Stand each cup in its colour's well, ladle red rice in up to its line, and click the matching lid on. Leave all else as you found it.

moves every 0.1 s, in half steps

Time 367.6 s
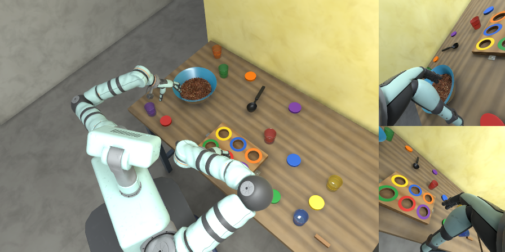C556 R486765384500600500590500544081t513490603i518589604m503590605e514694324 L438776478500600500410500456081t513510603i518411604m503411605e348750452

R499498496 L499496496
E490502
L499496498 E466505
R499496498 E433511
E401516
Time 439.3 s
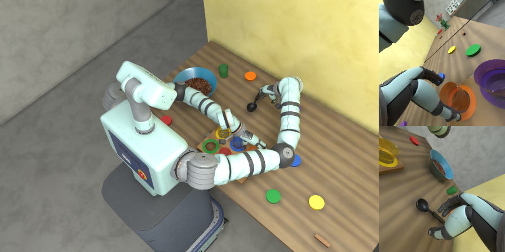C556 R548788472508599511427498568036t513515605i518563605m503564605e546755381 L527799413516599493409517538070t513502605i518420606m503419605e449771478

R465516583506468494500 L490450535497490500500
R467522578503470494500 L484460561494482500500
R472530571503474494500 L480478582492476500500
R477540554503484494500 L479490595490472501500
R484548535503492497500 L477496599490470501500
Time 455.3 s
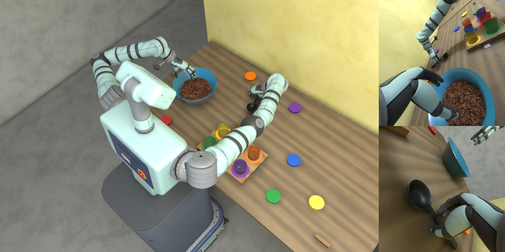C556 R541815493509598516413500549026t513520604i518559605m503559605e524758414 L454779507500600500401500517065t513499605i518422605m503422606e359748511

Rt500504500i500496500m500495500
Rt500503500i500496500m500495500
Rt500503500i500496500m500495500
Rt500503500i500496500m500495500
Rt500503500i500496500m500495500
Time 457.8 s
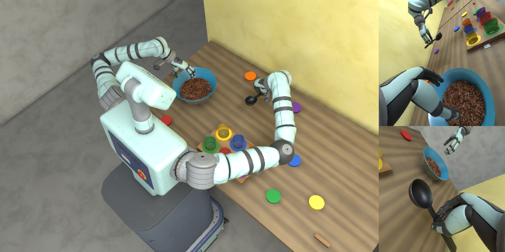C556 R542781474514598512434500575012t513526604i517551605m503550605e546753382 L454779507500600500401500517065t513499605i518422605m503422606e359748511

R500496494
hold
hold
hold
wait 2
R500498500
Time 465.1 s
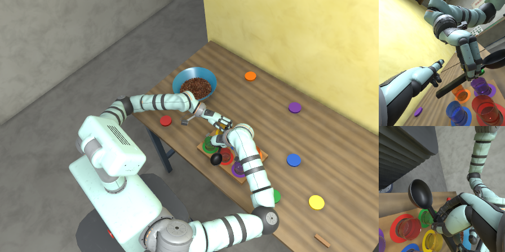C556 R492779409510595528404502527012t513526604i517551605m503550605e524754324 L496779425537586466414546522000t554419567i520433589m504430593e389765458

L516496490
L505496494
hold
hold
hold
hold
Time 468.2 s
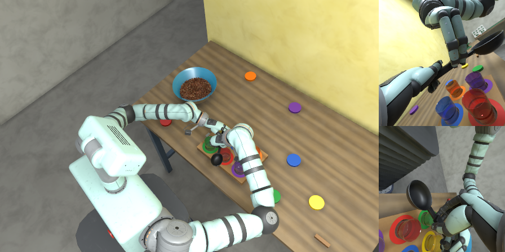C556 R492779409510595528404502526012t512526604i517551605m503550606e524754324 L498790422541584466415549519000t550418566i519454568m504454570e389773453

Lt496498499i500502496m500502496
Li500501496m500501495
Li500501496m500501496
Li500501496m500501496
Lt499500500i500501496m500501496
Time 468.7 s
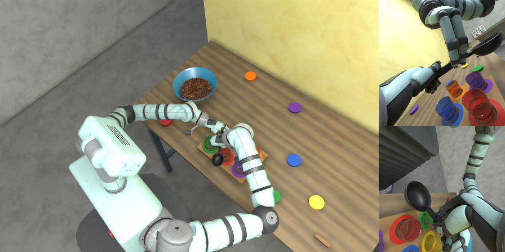C556 R492779409510595528404502526012t512526604i517550605m503550605e524754324 L498790422541584466415549519000t547416565i519457563m504456563e389773453

Lt500501500i500501496m500501496
Lt503501501i500501496m500500496
Ri501498499 Lt505502501i500501496m500500496
Rt500506499i500498500m500497499 Lt507503502i500501496m500500496
R498496499t500502500i500499500m500499500 Lm500500496
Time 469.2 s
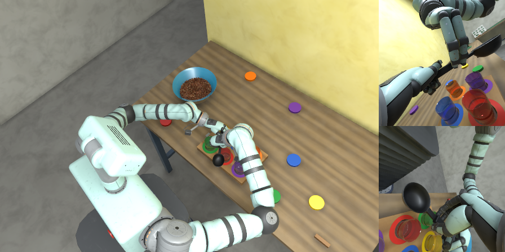C556 R492779409510595528404502526013t512525605i518550605m503550605e524754324 L498790422541584466415549518000t551418566i519459560m504457557e389773453

Rt500500499i499500500m500501500 Li500500496m500500496
Rt500499500i500501500m500501500 Li500500496m500500496
Rt500499500i500502500m500502500 Li500500496m500499496
Rt500498500i500503500m500502500 Li500500496m500499496
Rt500497500i500504500m500504500
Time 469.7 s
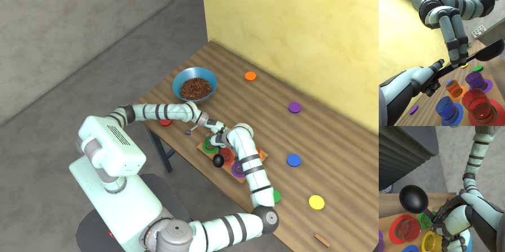C556 R492779409510595528404502526018t511523605i517553605m503553606e524754324 L498790422541585466415549519000t555420567i519461558m504459553e389773453

L500496497i500500496m500499496
Rt501499500i500503500m500504500
Li500500496m500499496
hold
Ri500501500 Li500500496m500499496
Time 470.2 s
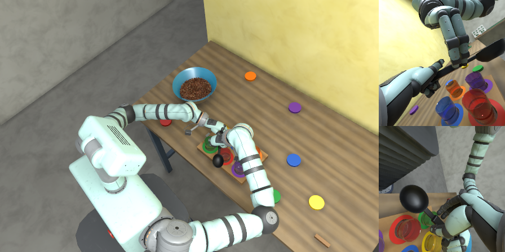C556 R492779409510595528404502526024t512521605i517557605m503558606e524754324 L498790422541584466415549519000t555420567i519462556m504461551e389773453

Rt500499500i500502500m501502500
R498490496t500497500i500504500m501503500 Li500500496m500499496
R497482495
R495472493 Li500500496m500498496
R495462491 Lm500498496
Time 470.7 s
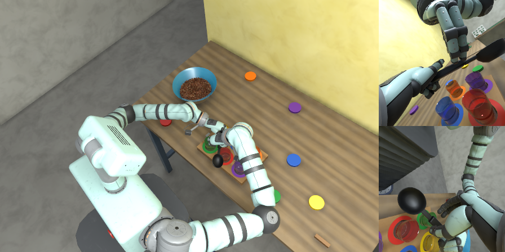C556 R491776408510595528404502526030t512518605i517561605m504561606e525752324 L498790422541584466415549519000t555420567i519463555m504462550e389773453

R496456489
R495458491 Li500499496m500498496
R494468492
R495478493 Lm500498496
R498488496 Li500499496
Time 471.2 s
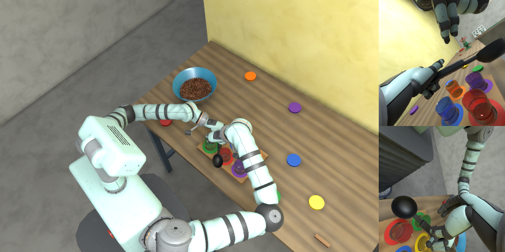C556 R490767406510595528404502526030t512518605i517561605m504561606e527746323 L498790422541584466415549519000t555420567i519464554m504463548e389773453

Lm500498496
R498496499
hold
R501496498t501502500i500498500m500498499 L497494500501500498500i500499496
R514492496500502497500t501505499 L493486518508500496500
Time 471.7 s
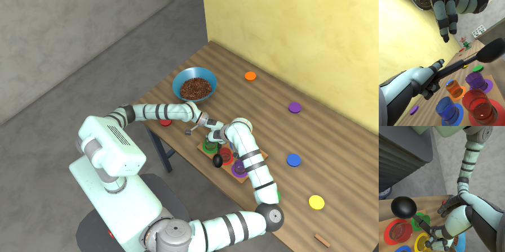C556 R491767406510595528404502526030t512518605i517561605m504561606e527745323 L498790423542584466415549519000t555419567i519465553m504463548e389773453

R529484493501504493500t500502500 L488476539515500494500
R553474489502506488500 L479460566526500491500e475474521
R574464486503510484500t500499500 L470446589536500485500
R585458485503512481500 L464438603543500483500i500499496
R591458485503510481500 L461436603544500482500
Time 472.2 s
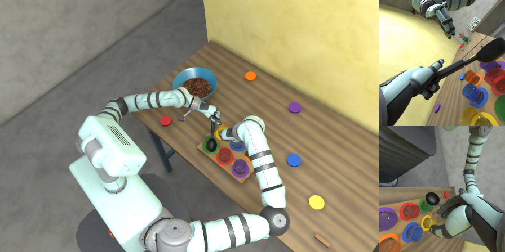C556 R507760404523593529407513533026t513520604i517559605m504559605e530738318 L492779444551585490421551533000t555419567i519465552m504464547e380764459

R594458484503510481500 L459436599544500482500
R594456484502512478500 L456440596545500483500
R592456483502512478500 L456442591545500483500m500497497
R592458483504512480500 L454444587545500483500
R594458484504512480500 L451448581547500482500
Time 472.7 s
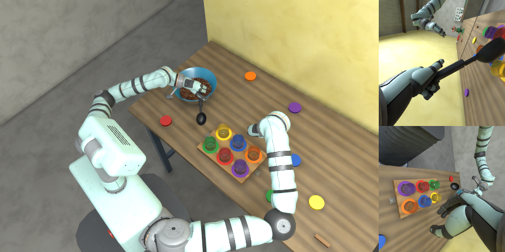C556 R534748400542586528414528543026t513520604i517559605m504559605e531729313 L481763471565573524429545554000t555419567i519465552m504464547e367756462

R591458485502512478500 L450454578545500483500
R588458485501512480500 L450462578543494486500
R581462487501510483500 L452470580540488492500
R561472489502508486500 L454482584534480503500
R540482492503506490500 L458490588529470509500
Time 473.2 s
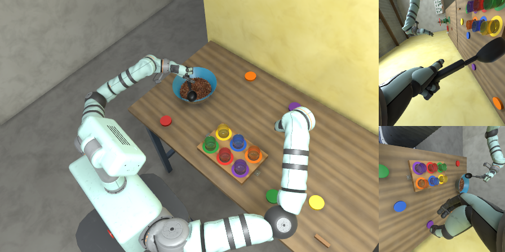C556 R557739396557578524424540551026t513520604i517559605m504559605e531723313 L468753495567552553428528563000t555419567i519465552m504464547e358755460

R519488495 L463494591527462512500
R503494497500500497500 L464496593525460513500
L467500592523460514500e512490507
R498498499 L470502589523460514500e525506505
L475510580520462514500e531518503
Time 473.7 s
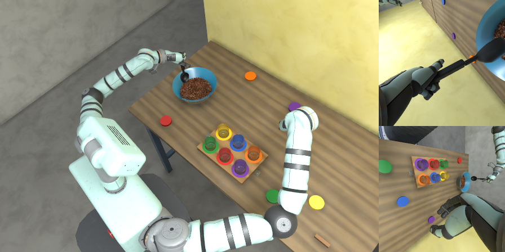C556 R560737396560576524426542552026t513520604i517559605m504559605e531723313 L457753522537543583408506538000t555419567i519465552m504464547e358751462

L481518567517468511500
L488524542512478507500
L493520520507488504500
L498512506
L500502497502498501500
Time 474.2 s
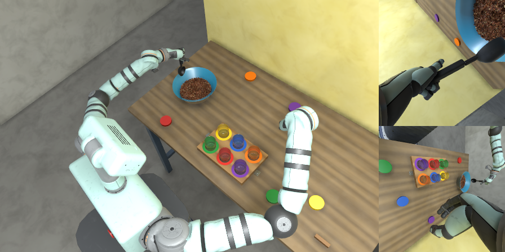C556 R560737396560576524426542552026t513520604i517559605m504559605e531723313 L454759534519536591402498522000t555419567i519465552m504464547e362755461

L501498496
hold
hold
hold
L512496486500508500500
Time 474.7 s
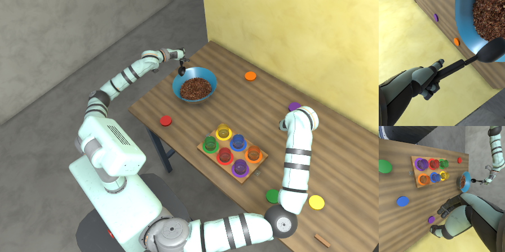C556 R560737396560577524426542552026t513520604i517559605m504559605e531723313 L454759533520536591402497522000t555419567i519465552m504464547e363756461

L527496473500518500500
L547496456500530500500
L563496440500542500500
L567504436500544500500e526490509
L560516441500540500500e533508504
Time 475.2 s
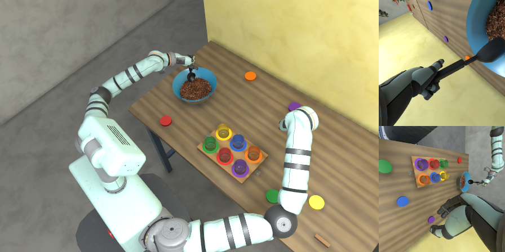C556 R560737396560576524426542552026t513520604i517559605m504559605e531723313 L470760520547536580414497552000t555419567i519465552m504464547e365752463

L544538456500530500500e529526496
L525556474500518500500e525538489
L510566485498508499500
L502564491496502499500
L499554492491500495500
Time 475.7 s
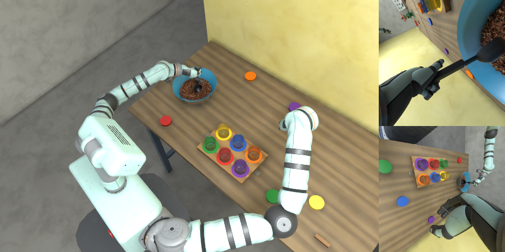C556 R560737396560576524426542552026t513520604i517559605m504559605e531723313 L475777514557537573421499561000t555419567i519465552m504464547e370761460

L501540493488500493500
L501526493482500490500
L501514496477500486500i501499496
L496504505472500484500
L491496511470500483500
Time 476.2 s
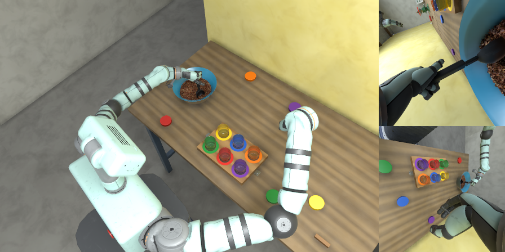C556 R560737396560577524426542552026t513520604i517559605m504559605e531723313 L475782514562545565422521560000t555420567i519466551m504464547e373768457

L494482508474500484500
L497468500482500487500
L499454494493498496500
L498442496502498501500
L492440509500500500500
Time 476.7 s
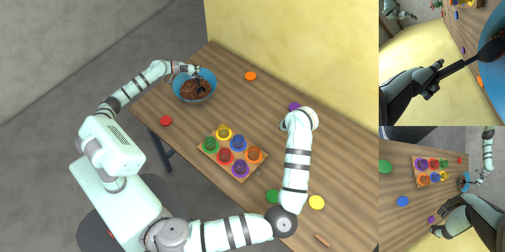C556 R560737396560576524426542552026t513520604i517559605m504559605e531723313 L475772515564547561424531557000t555419567i519466551m504464547e372765458

L484444526494500495500
L480458533479502488500
L485472527468506482500
L505488497466512482500
L529500462469520484500
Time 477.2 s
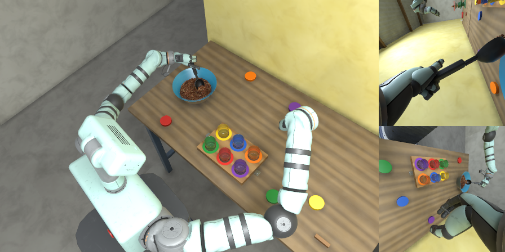C556 R560737396560576524426542552026t513520604i517559605m504559605e531723313 L474765519574551544433553551000t555419567i519466551m504464547e377762460

L553508427473528488500e544512495
L571510403478534492500e549514491
L577510392481536495500e557516488
L579508386487536497500e560514485
L577506382494534498500e561510483
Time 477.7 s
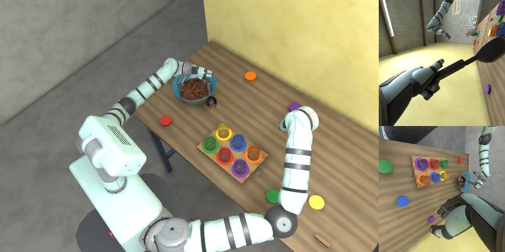C556 R560737396560577524426542552026t513520604i517559605m504559605e531723313 L494769491585551509454566559000t555419567i519466551m504464547e389767457

L577504379498534499500e562506482
L576502378500534500500
L575502375500534500500
L574500374500534500500
L573502371500534500500
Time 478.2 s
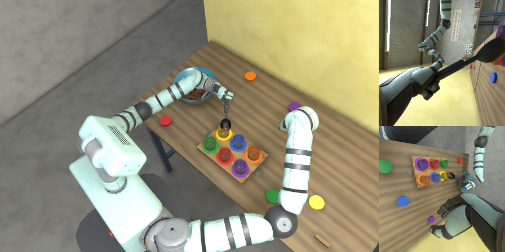C556 R560737396560577524426542552026t513520604i517559605m504559605e531723313 L515770456584551482475567570000t555419567i519466551m504464547e407768451

L572502370500534500500
L569502370500532500500
L565502372503530500500
L557500376506530499500
L535496396515522494500
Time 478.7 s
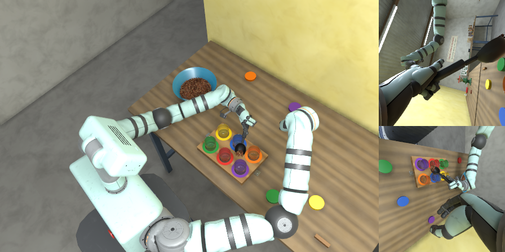C556 R560738396560577524426542552026t513520604i517559605m504559605e531723313 L533772421576551460497564577000t555419567i519466551m504464547e431763436

L513490419524514486500
L491486443534506481500
L477484455539502478500
L472480461538500477500
L474480463535500480500
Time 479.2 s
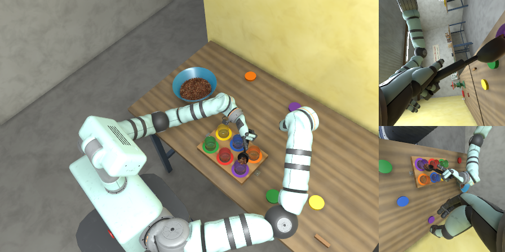C556 R560737396560577524426542552026t513520604i517559605m504559605e531723313 L531768407584548473510535593000t555419567i519466551m504464547e428768436

L474482463534502481500
L474484460535502480500
L474486460535500480500
L474488460534500478500
L474494460534502478500
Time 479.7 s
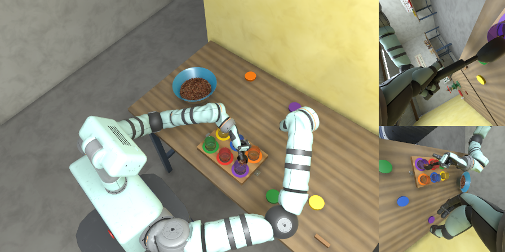C556 R560737396560577524426541552026t513520604i517559605m504559605e531723313 L525765396592537488513500599000t555419567i519466551m504464547e422771438

L472496459534502481500e490500509
L473500457534500481500e491494514
L472504456535500480500
L472508456535502480500
L474508460534502481500
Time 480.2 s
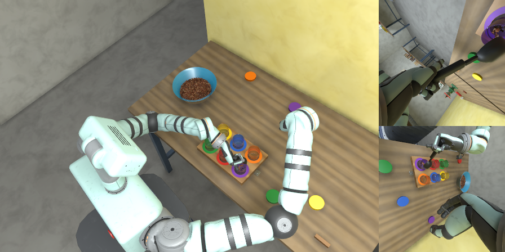C556 R560738396560577524426541552026t513520604i517559605m504559605e531723313 L518767385598521497510465593000t555419566i519466551m504464547e419772439

L479496475524500486500
L484478494514496493500
L484464531500490497500
L481458570489482501500e471494528
L470468602486474501500e448504532
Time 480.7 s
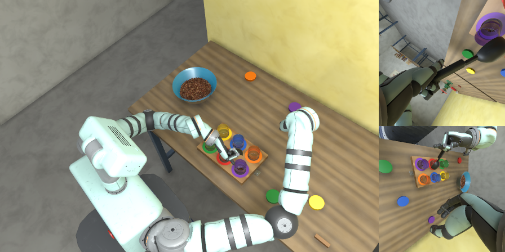C556 R560738396560577524426541552026t513520604i517559605m504559605e531723313 L513760393598517508499461592000t555419566i519466551m504464547e416772442

L460482623487468500500
L454490631487464497500
L452494632487462497500e417514525
L453494635488462498500e422512518
L453494635488462498500
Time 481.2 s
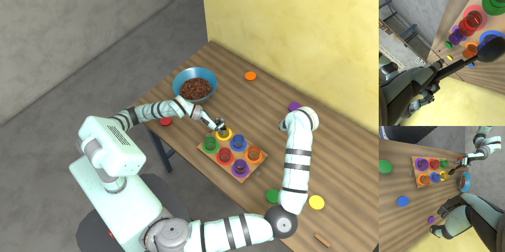C556 R560737396560577524426541552026t513520604i517559605m504559605e531723313 L501758430591519538468472591000t555419566i519466551m504464547e395775450

L450494635488462495500
L447496638488462495500e433500509
L444496639488462498500e441498505
L443496637488462498500e449494505
L443498637488462498500e455492504
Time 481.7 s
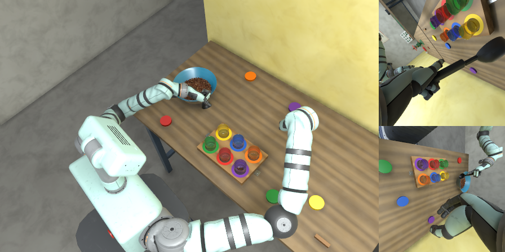C556 R560737396560576524426542552026t513520604i517559605m504559605e531723313 L486757469573523564438483577000t555419566i519466551m504464546e377773454

L442500639488462498500e463492503
L442498639487460497500
L439498639487460497500
L434498638488462498500e486486507
L434500635488462498500
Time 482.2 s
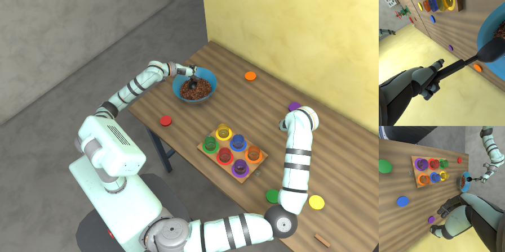C556 R560737396560576524426542552026t513520604i517559605m504559605e531723313 L469758508548530582415493553000t555419566i519466551m504464546e368769455

L437502629488462498500
L440500619490466499500
L453500591493474499500
L468500557496482499500
L485498527497490500500e514502502
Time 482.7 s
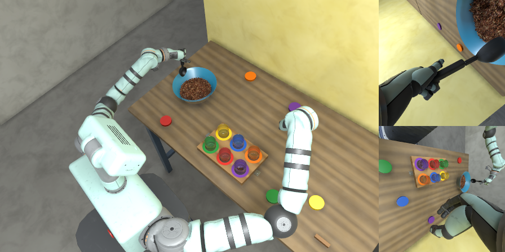C556 R560737396560576524426542552026t513520604i517559605m504559605e531723313 L456759533529536589405497532000t555419566i519466551m504464546e368764458

L495496506
L498496499500498500500
hold
L504498495
L519496490
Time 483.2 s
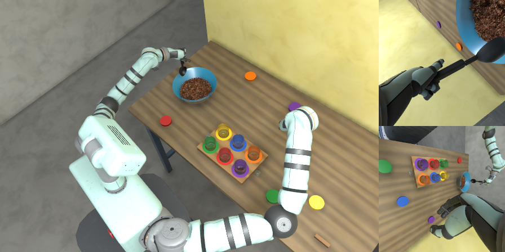C556 R560737396560576524426542552026t513520604i517559605m504559605e531723313 L457759533528537589405497531000t555419566i519466551m504464546e370765458

L539496481500502500500
L570500470500504500500
L590506461502506501500
L580524463502506501500
L557544472
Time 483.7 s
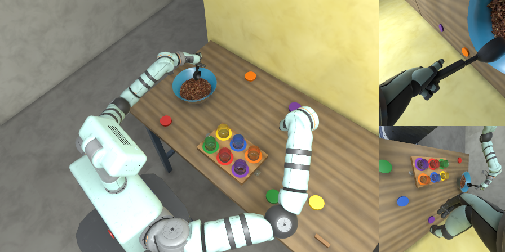C556 R560738396560577524426542552026t513520604i517559605m504559605e531723313 L476763525531536588406496534000t555419566i519466551m504464546e383767458

L528560485500502500500
L508568491498502499500
L499564494495500493500e505528478
L498548496492500491500e505524481
L499534494487500487500e502514488
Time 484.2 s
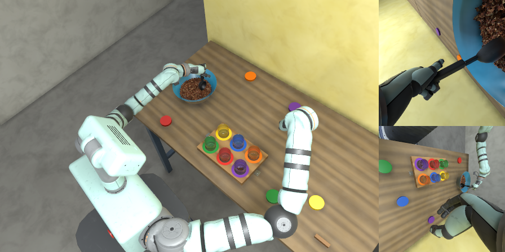C556 R560737396560576524426542552026t513520604i517559605m504559605e531723313 L479780524533539586406503535000t555419567i519466551m504464546e385774453

L498522496484500482500
L490510502479500475500
L485498506477498471500
L489484507481498473500i500498497
L495472503485500480500
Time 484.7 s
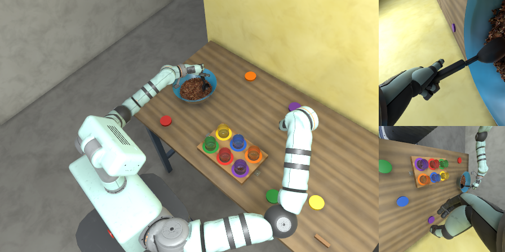C556 R560737396560577524426542552026t513520604i517559605m504559605e531723313 L477781525542545579410529531000t555419567i519466551m504464546e382775452

L498458496
L499446492498500499500
L490440497500500500500
L474440507497500495500
L463452516487502484500
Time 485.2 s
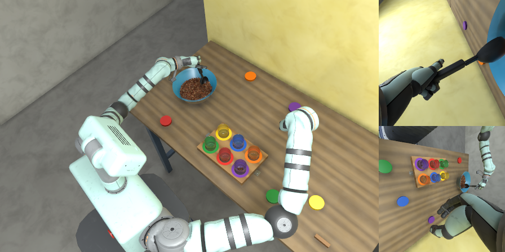C556 R560737396560577524426542552026t513520604i517559605m504559605e531723313 L474767526545547576411535530000t555419567i519466551m504464546e379771455

L465468517478504474500e487494503
L483484496475510471500e499510494
L505498465475520474500e509520486
L532506433478528479500e520526483
L551510410482534485500e531528479
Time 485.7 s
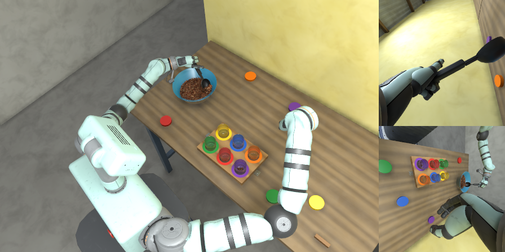C556 R560737396560576524426542552026t513520604i517559605m504559605e531723313 L476766517567550555428560533000t555419567i519466551m504464546e378773453

L560512397485538487500
L567508389488540490500
L572506386492538494500
L573506381497538497500
L574502377500538500500
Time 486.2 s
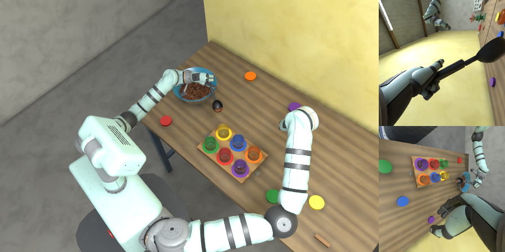C556 R560737396560577524426542552026t513520604i517559605m504559605e531723313 L495769486584548524447568550000t555419567i519466551m504464546e388780447

L575502375500538500500
L575502372500538500500
L573504371499538502500
L572504367500538503500
L570502366502536501500e572486476
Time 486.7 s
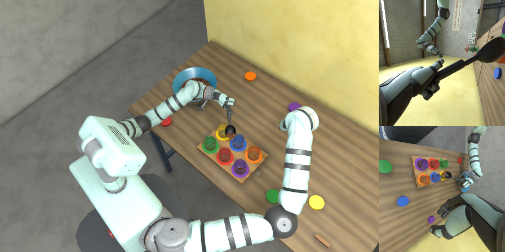C556 R560737396560577524426542552026t513520604i517559605m504559605e531723313 L516771450587549494467567566000t555419567i519466551m504464546e405780441

L569500367501536498500e576482472
L563500371504534498500
L546500385514528499500
L527494405524520496500
L505490429535510493500
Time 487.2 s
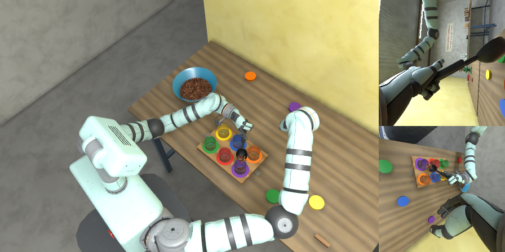C556 R560738396560577524426541552026t513520604i517559605m504559605e531723313 L529771418585549479486558581000t555419567i519466551m504464546e421777433

L491484445543502489500
L485482456543500489500
L483480457540500489500
L485480456540502489500
L486482454540502489500
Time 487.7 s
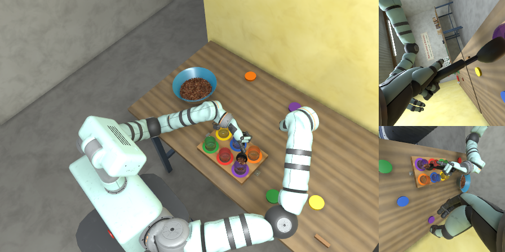C556 R560737396560577524426541552026t513520604i517559605m504559605e531723313 L526767406590544498491522597000t555419567i519466551m504464546e419777435

L486486454537500489500
L485490456537500489500
L483492455539502491500
L484496453539502491500
L486502452539500491500
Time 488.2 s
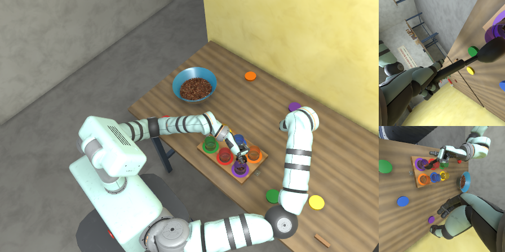C556 R560737396560577524426542552026t513520604i517559605m504559605e531723313 L523765394594533512492486599000t555419567i519466551m504464546e420776435

L484504450539500491500
L484508450540500489500
L484508453537500489500
L486498467529500493500e511492496
L487484487518498494500e511480512
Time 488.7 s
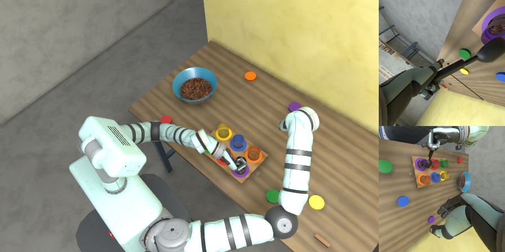C556 R560737396560577524426541552026t513520604i517559605m504559605e531723313 L520766383596519522489456589000t555419566i519466551m504464546e422777431

L484466526503494497500e498482527
L478458567490488499500e479488537
L467466602486480498500e454498543
L456480625487472497500e433508546
L450488632488470495500e423510543
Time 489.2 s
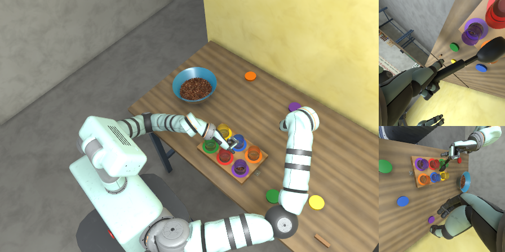C556 R560738396560577524426541552026t513520604i517559605m504559605e531723313 L512759408591520536472464589000t555419566i519466551m504464546e413775441

L447492635488470495500e420508537
L446494637490468497500e418504533
L446494637490468497500e422500528
L446494637488468495500e424498525
L444496639488468495500e428494521
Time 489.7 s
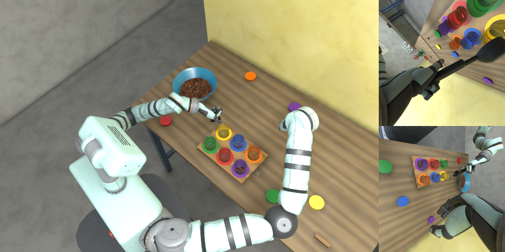C556 R560738396560577524426541552026t513520604i517559605m504559605e531723313 L497758446578522558447475581000t555419566i519466551m504464546e391776450

L442496639488470495500e432492516
L440496638488470495500e437488513
L440498638490468497500e447486511
L439498639490468497500e455484510
L437498638487468497500e462484508
